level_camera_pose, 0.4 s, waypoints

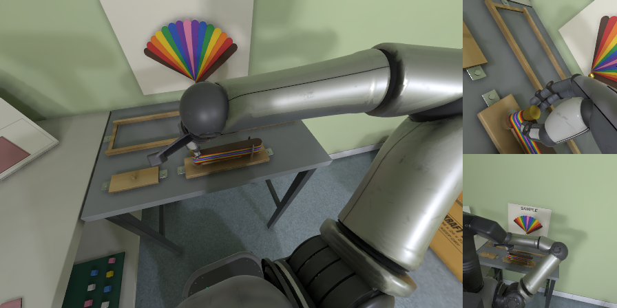R -91 314 255, 0 100 -1, -49 1 87, 23, tips 13 22 104, 20 57 105, 5 57 105, -9 34 55. Base. Camera 389, 0 79 61, 100 0 0
R477578314500600499451501587023t500500500i500500500m500500500r500500500 B500500500

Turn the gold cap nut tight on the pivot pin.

R478578314500600500400500506023t499500500i500499500
